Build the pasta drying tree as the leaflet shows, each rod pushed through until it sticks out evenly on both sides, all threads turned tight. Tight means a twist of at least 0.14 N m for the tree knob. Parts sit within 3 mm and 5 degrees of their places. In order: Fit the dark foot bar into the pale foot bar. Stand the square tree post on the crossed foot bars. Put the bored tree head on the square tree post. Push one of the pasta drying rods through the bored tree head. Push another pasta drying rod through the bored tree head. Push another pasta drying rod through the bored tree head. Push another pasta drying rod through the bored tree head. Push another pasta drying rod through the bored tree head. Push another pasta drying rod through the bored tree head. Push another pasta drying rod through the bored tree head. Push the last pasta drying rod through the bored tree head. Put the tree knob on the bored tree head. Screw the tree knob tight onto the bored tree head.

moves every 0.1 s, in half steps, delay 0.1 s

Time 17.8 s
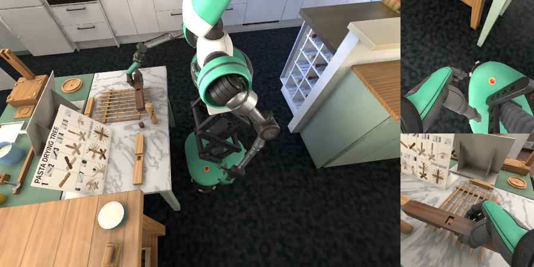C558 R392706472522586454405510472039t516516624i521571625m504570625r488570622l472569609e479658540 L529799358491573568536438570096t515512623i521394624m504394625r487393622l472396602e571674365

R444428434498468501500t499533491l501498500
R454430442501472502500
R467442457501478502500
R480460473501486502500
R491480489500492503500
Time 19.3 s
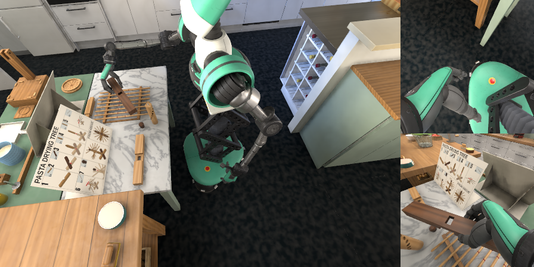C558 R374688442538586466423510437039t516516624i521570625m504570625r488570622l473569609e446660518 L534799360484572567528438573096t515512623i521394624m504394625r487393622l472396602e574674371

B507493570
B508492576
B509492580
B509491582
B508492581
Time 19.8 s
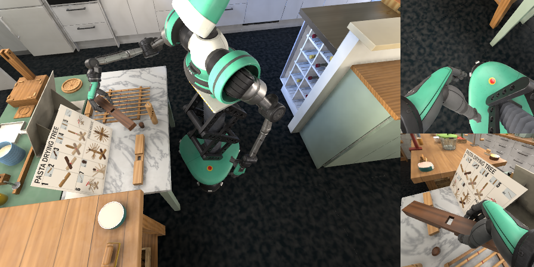C558 R370688407546586477442510419039t516516624i521571625m504570625r488570622l473569609e421660500 L546799370467573561508438578096t515512623i521394624m504394625r487393622l472396602e582674390

B508492578
B508493573
B507493566
B506494557
B505494547
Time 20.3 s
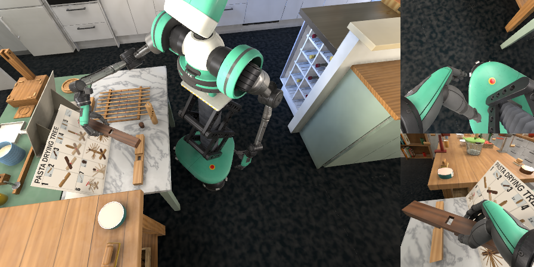C558 R375689372550586490465510407039t516516624i521571625m504570625r488570622l473569609e400660474 L556799382453572550488438578096t515512623i521394624m504394625r487393622l472396602e585674411

B504496535
B502498522
B501499510
hold
hold
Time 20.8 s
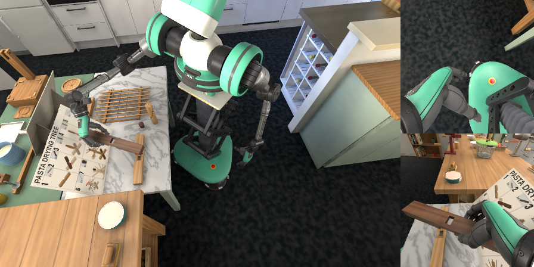C558 R379688361551586495474510404039t516516624i521571625m504570625r488570622l473569609e394660462 L558799387448572545481438576096t515512623i521394624m504394625r487393622l472396602e584674420

hold
hold
hold
Rt498533491r500496499l500499500
hold
hold
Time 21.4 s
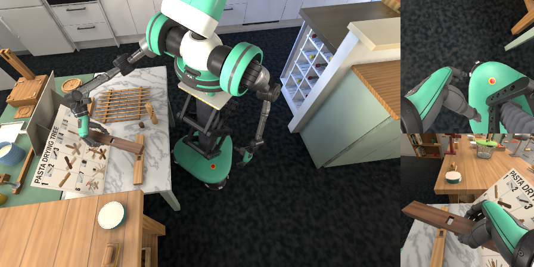C558 R379688361551586495474510404039t515516624i521570625m504570625r488570622l473569609e394660462 L558799387448572546481438576096t515512623i521394624m504394625r487393622l472396602e584674420

R517524496500488500500
R536552490500476500500
R551570486501466502500
R552572485500464503500
R549574487497466503500
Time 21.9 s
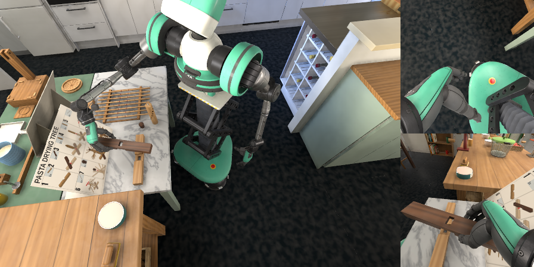C558 R387699359550587504491510401039t514516624i521570625m504570625r488570622l473570609e396663459 L558799387448573546481438576096t515512623i521394624m504394625r487393622l472396602e584674420

R543572492498472501500
R533568496498480501500
R520558496498486501500
R510544499t501533491i500484496
R503526500
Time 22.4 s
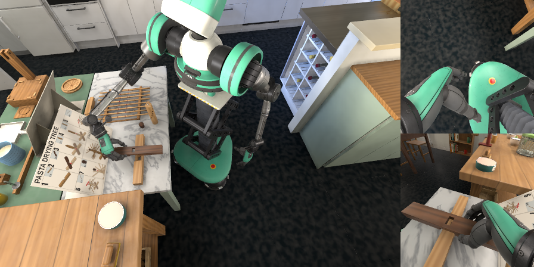C558 R395717358547587513511509401039t514516624i521570625m504570625r488570622l473570609e401668452 L558799387448573546481438576096t515512623i521394624m504394625r487393622l472396602e584674420

R498512501
R500504500
hold
R500498500
hold
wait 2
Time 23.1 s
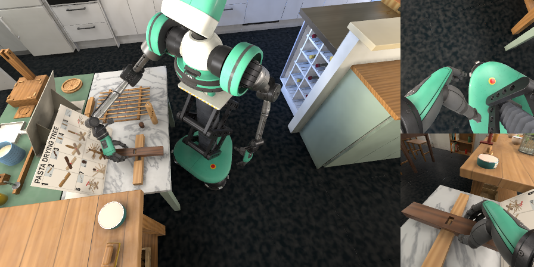C558 R395720358547588513511509401039t514516624i521570626m504570625r488570622l473570609e402669451 L558799387448572546481438576096t515512623i521394624m504394625r487393622l472396602e584674420

R503504497499500496500
R506510495499498493500
R508516494499498490500
R506514492499498490500
R506512495498498491500
R505510496498498494500
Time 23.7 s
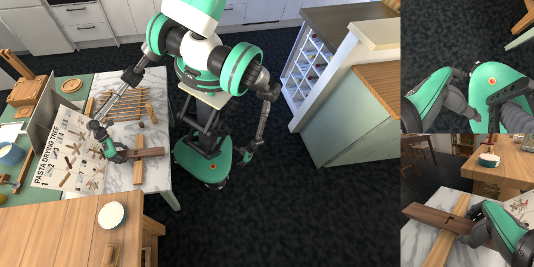C558 R397723357551585512512507401039t514516624i521570626m504570625r488570622l473570609e403670448 L558799387448572546481438576096t515512623i521394624m504394625r487393622l472396602e584674420

R503512497499498496500
R502512499
R500508494t502533491
R501504492
R500502494493500501500
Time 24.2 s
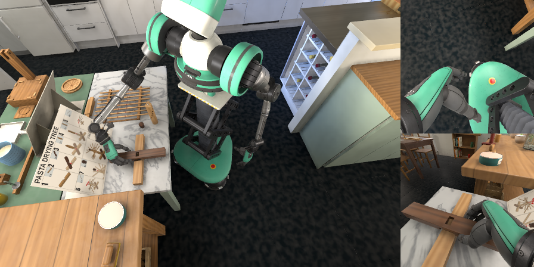C558 R397726356554583512514506401039t515516624i521570626m504570625r488570622l473570609e404671445 L558799387448572546481438576096t515512623i521394624m504394625r487393622l472396602e584674420

R501506502486500502500
R501510504486500502500
R501512504491500502500
R496508501
R494504500
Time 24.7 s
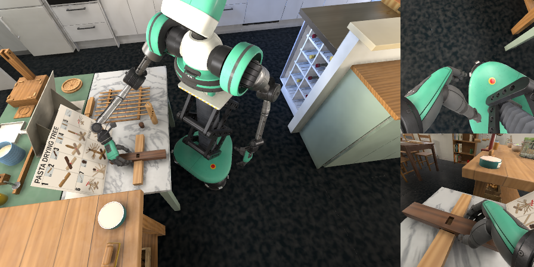C558 R398729355552585505514498401039t515516624i521570626m504570625r488570622l473570609e406673447 L558799387448573546481438576096t515512623i521394624m504394625r487393622l472396602e584674420

R493498498
R494498500
R496504501500500497500
R498510501500500494500
R501512502500500494500
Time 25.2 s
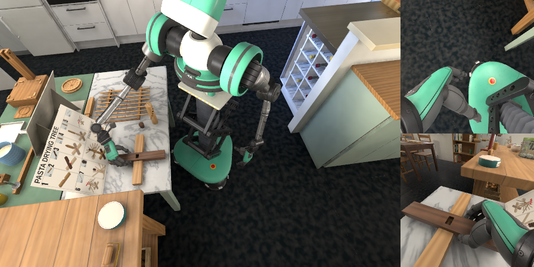C558 R396730355552585505514497401039t515516624i521570626m504570625r488570622l473570609e406672446 L558799387448572546481438576096t515512623i521394624m504394625r487393622l472396602e584674420

R501512502
R501512502
R503510500
hold
hold
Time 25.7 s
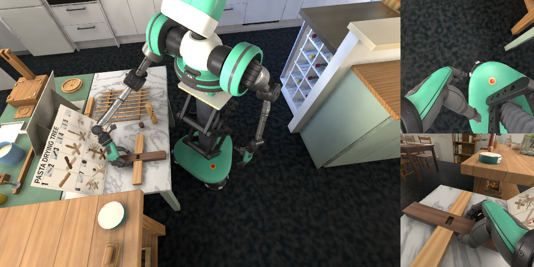C558 R396733355554584505514497401039t515516624i521570626m504570625r488570622l473570609e407673444 L558799387448572546481438576096t515512623i521394624m504394625r487393622l472396602e584674420

hold
R502498487
R505496475
R505496462499500498500
R504496458
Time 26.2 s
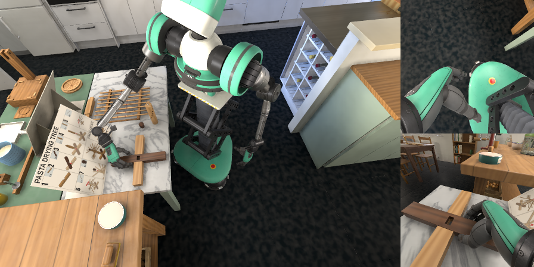C558 R397733353554584505514497401039t515516624i521570626m504570625r488570622l473570609e407672441 L558799387448573546481438576096t515512623i521394624m504394625r487393622l472396602e584674420

R503498463
R503498476
R501498489
hold
hold
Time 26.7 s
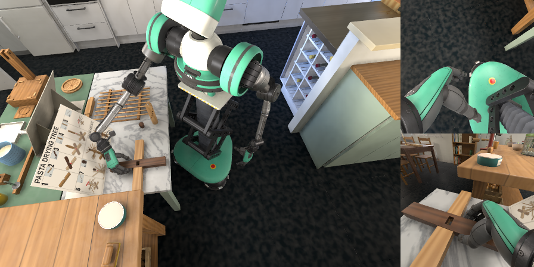C558 R398733346555584505514497401039t515516624i521570626m504570625r488570622l473570609e409669433 L558799387448572546481438576096t515512623i521394624m504394625r487393622l472396602e584674420

R502498499
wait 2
R500498500
hold
Rt501525495i500488497m500493498r500497499l500499500
Rt500509499i500496499m500498499r500499500
Rt500499500i500501500m500501500r500501500l500501500
Rt500499500i500502500r500502500l500502500
R500500500t500499500i500502500m500502500r500502500l500503500
Rt500499500i500502500m500503500r500503500l500503500
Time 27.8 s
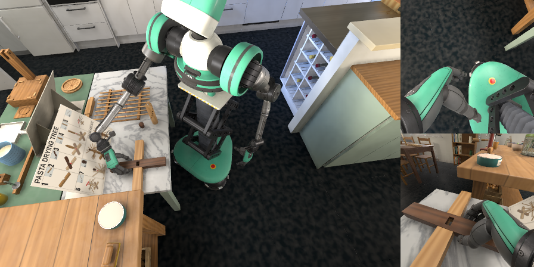C558 R398733345555584505514497401043t515513625i521572626m504571625r488571622l473570609e409669432 L558799387448572546481438576096t515512623i521394624m504394625r487393622l472396602e584674420

Rt500496499i500506500m500506500r500507500l500507500
Rt500494499i500510500m500509500r500510500l500512500
Rt500497500m500508500
Rt500501500r500505500
hold
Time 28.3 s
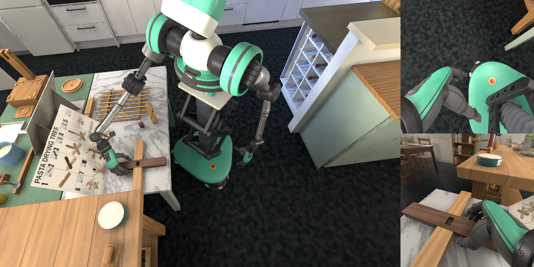C558 R398733345555584505514497401057t515508624i521581626m504581625r487581622l473583609e409669432 L558799387448572546481438576096t515512623i521394624m504394625r487393622l472396602e584674420

hold
R498474501t500500501m500501500r500501500l500502500
R498446504501502502500
R492428512501506502500r500501500
R485426526501510502500e471500564
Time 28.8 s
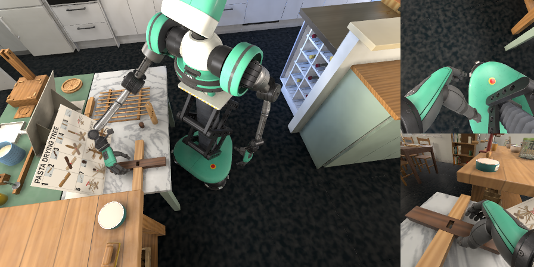C558 R397726346554584505513497401058t515510625i521583626m504583625r487583622l473586609e407669435 L558799387448572546481438576096t515512623i521394624m504394625r487393622l472396602e584674420

R474424543501518502500t500500499
R467424557504526502500
R460424568504530502500
R459426572504532502500
R458430577504534502500
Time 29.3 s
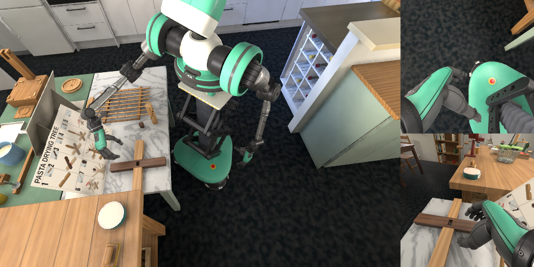C558 R390707358552585496492500400058t515510624i521583626m504583625r487584622l473586609e400669457 L558799387448572546481438576096t515512623i521394624m504394625r487393622l472396602e584674420

R457432579503534500500
R456436581503534500500
R455440583503534500500
R455444586503536500500
R453450587503536500500
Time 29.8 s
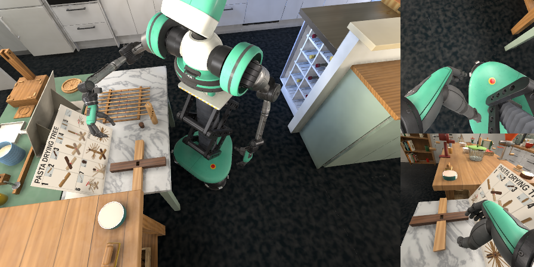C558 R378690379547586482462501408058t515510624i521583626m504583625r487584622l473586609e397659485 L558799387448572546481438576096t515512623i521394624m504394625r487393622l472396602e584674420

R455456586503534500500e518442587
R452462585503534500500e537484568
R446472588503534500500e551518554
R440480593503534500500
R435488594501534502500
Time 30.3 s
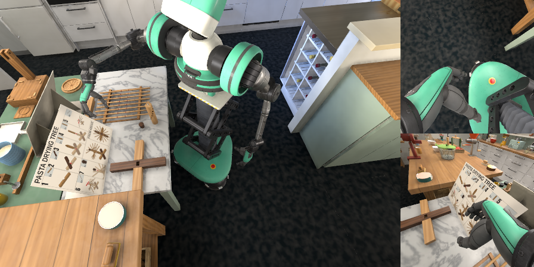C558 R366679401538587469435502424058t515510624i521583626m504583625r487584622l473586609e404650505 L558799387448572545481438576096t515512623i521394624m504394625r487393622l472396602e584674420

R434496595501534502500
R431506592503534500500
R432512589504532502500
R430522585504530502500
R428530582504530502500e522510510
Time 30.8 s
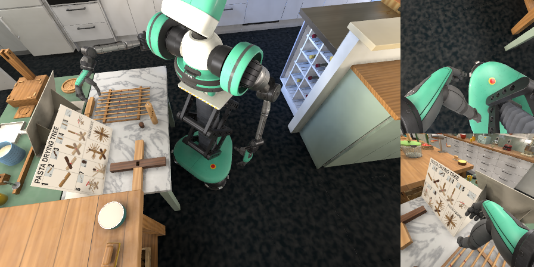C558 R349679424526588461416501446058t515510624i521583626m504583625r487584622l473586609e417657511 L558799387448572546481438576096t515512623i521394624m504394625r487393622l472396602e584673420

R426538576501530502500e514506507
R426542573501528502500
R426550565503526503500
R427556556503524503500
R427568544504522502500
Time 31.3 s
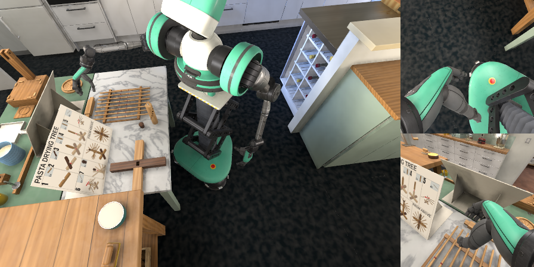C558 R330689442515589457405501468058t515510624i521583626m504583625r487584622l473586609e420659512 L558799387448573546481438576096t515512623i521394624m504394625r487393622l472396602e584674420

R428574535504522502500
R430578528504520502500
R433578523503518503500
R445574518501516502500
R459566514501512502500
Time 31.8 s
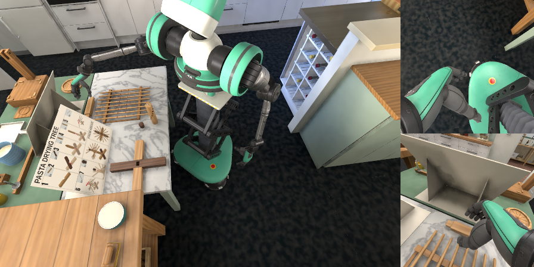C558 R312708451507590457401500485058t515510624i521583626m504583625r487584622l473586609e413660506 L558799387448572546481438576096t515512623i521394624m504394625r487393622l472396602e584674420

R477550507501508502500
R491532502
R499516498
R500508500
hold
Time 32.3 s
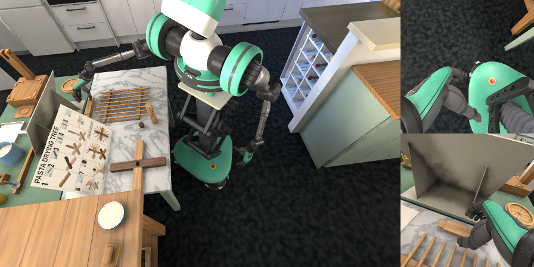C558 R308718453505590457401500490058t515510624i521583626m504583625r487584622l473586609e410663500 L558799387448572546481438576096t515512623i521394624m504394625r487393622l472396602e584674420

hold
hold
R498530494500498500500
R495558488500496500500
R497570490
R498556494
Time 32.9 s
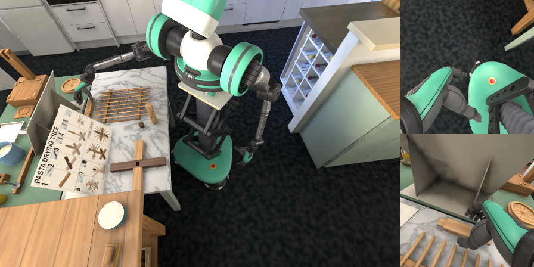C558 R308724452505590457401500488058t515510624i521583626m504583625r487584622l473586609e409665497 L558799387448572546481438576096t515512623i521394624m504394625r487393622l472396602e584674420

R502540499
R500522500
R501510502
hold
R500500500
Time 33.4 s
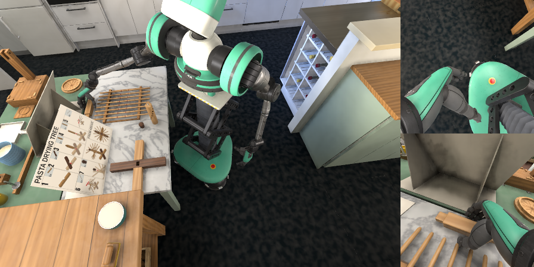C558 R307733451505590458401500488058t515510624i521583626m504583625r487584622l473586609e408667492 L558799387448572546481438576096t515512623i521394624m504394625r487393622l472396602e584674420

hold
Rt500504500i500498499m500497500r500497500l500497500
Rt500509500i500492499m500492500r500492500l500491500
Rt500513500i500488500m500488500r500488500l500488500
Rt500512500i500488500m500488500r500488500l499488500
Rt500510500i500489500m500488500r500488500l500488500
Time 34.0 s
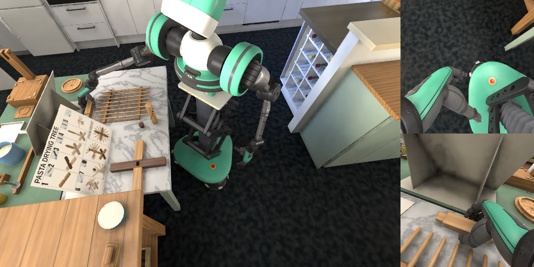C558 R307733451505590458401500488039t515520624i521574625m504574625r487574622l473576609e408668492 L558799387448572546481438576096t515512623i521394624m504394625r487393622l472396602e584674420

Rt500509500i500490500m500489500r500489500l500490500
Rt501509498i499496499m500499499r500498499l500497500
Rt502523494i499493498m500499498r500499499
Rt502533488i499489495m500497497r500501500
Rt502530490i500486496r501497499
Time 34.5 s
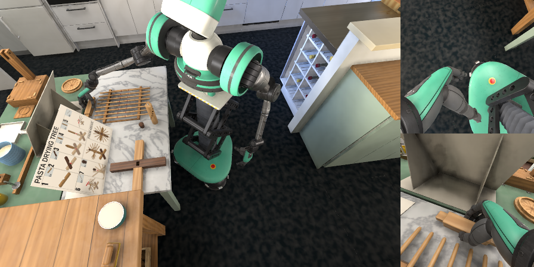C558 R307733451505590458401500488031t516523624i521570626m504569625r487568622l472568609e408668492 L558799387448572546481438576096t515512623i521394624m504394625r487393622l472396602e584674420

Rt501530490i500481495m501489497r501495499l500498500
Ri500479494r501494498
Rt500529490r500495499
R500496500i499481495m500490497l500498500
R500476500
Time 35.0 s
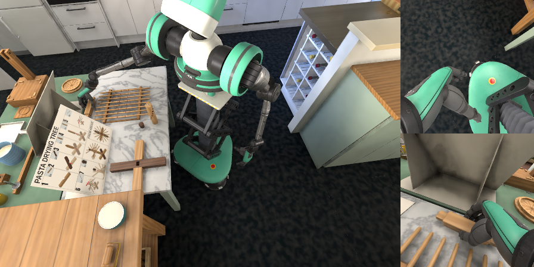C558 R307733451505590458401500488030t516524624i522569625m504569625r487568622l472567609e408668492 L558799387448573546481438576096t515512623i521394624m504394625r487393622l472396602e584674420

R498450501e500478531
R503428500501498502500l501497500e501472541
R509416498500494503500
R518408493500488506500
R524406488499482508500
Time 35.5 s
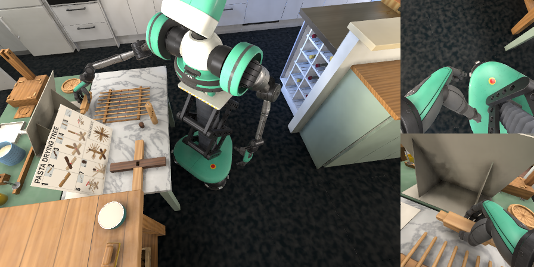C558 R308718451505591458401498486030t517524624i521569626m504568625r487568622l473566610e409663499 L558799387448573546481438576096t515512623i521394624m504394625r487393622l472396602e584674420

R534408482500474513500t499531489r501496499
R540408479499468517500
R544410478500466518500
R547412476500464518500
R548418470498466520500
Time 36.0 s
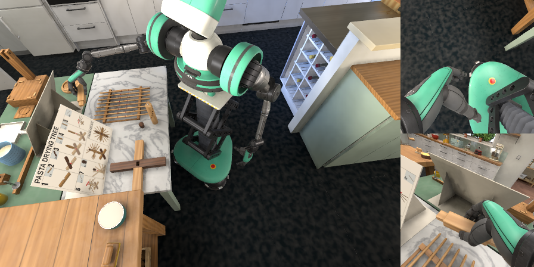C558 R318695446502591460409485462030t516524624i521569626m504568625r488568622l473566610e415659508 L558799387448573545481438576096t515512623i521394624m504394625r487393622l472396602e584674420

R550426466500468521500
R553434460501468523500
R555442456499468524500t498531489e516502510
R555448451499470524500
R557450447499472527500
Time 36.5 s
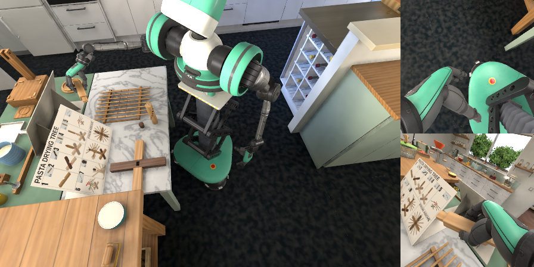C558 R330677436495591460428469438030t516524624i521569626m504568625r488568622l473566610e420660511 L558799387448573546481438576096t515512623i521394624m504394625r487393622l472396602e584674420

R560456441500474528500
R564464436500474528500
R565470432503476529500
R567474428503478529500
R570482425502478530500e498498501
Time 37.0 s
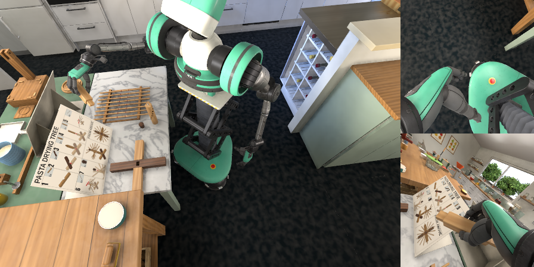C558 R346668419481590460453456424030t516524624i521569626m504568625r488568622l473566610e423662512 L558799387448573546481438576096t515512623i521394624m504394625r487393622l472396602e584674420

R572488421503480531500
R572498418505482530500t497531489m501491497
R572500415505484530500
R574508414507486530500
R575514415507488530500
